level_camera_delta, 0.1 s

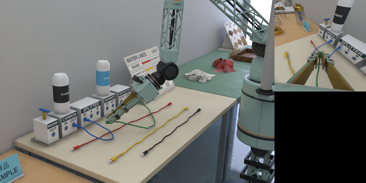R -104 646 1509, -74 64 -20, -24 2 97, 12. Camera 748, 1 32 95, 100 -2 0

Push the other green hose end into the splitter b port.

R499500529502521500488
